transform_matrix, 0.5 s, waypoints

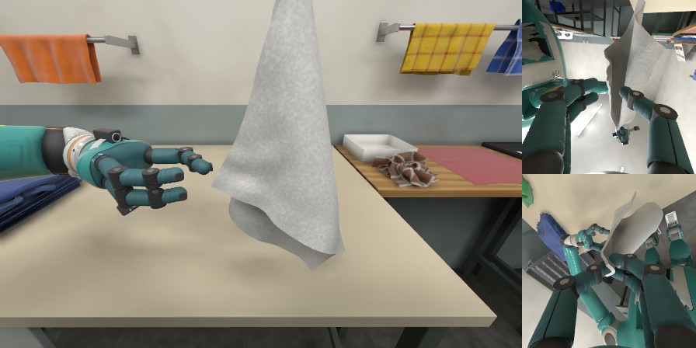R 431 -40 1173, -2 48 -88, -54 -75 -40, 0, tips 0 -5 142, 12 9 145, -12 8 145. L 420 86 966, -37 -93 1, 93 -37 -1, 30, tips 0 24 146, 12 -23 147, -12 -23 147. Base. Head 0 26. Camera 200 0 1074, 90 0 -44, 0 -100 0
right matrix: 0.844 -0.535 -0.025 0.431 -0.459 -0.746 0.483 -0.040 -0.277 -0.396 -0.875 1.173; gripper: 0.000; thumb: 0.000 -0.005 0.142; index: 0.012 0.009 0.145; middle: -0.012 0.008 0.145
left matrix: -0.007 0.928 -0.372 0.420 -0.003 -0.372 -0.928 0.086 -1.000 -0.005 0.005 0.966; gripper: 0.030; thumb: 0.000 0.024 0.146; index: 0.012 -0.023 0.147; middle: -0.012 -0.023 0.147
base: 0.000 0.000 0.000
head: -0.001 0.451

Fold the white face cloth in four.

right matrix: 0.844 -0.535 -0.024 0.431 -0.459 -0.746 0.483 -0.040 -0.276 -0.396 -0.876 1.173; thumb: 0.000 0.014 0.129; index: 0.012 -0.009 0.136; middle: -0.012 -0.009 0.136
left matrix: -0.007 0.944 -0.331 0.405 -0.003 -0.331 -0.944 0.045 -1.000 -0.005 0.005 0.968; gripper: 0.028; thumb: 0.000 0.023 0.146; index: 0.012 -0.022 0.147; middle: -0.012 -0.022 0.147
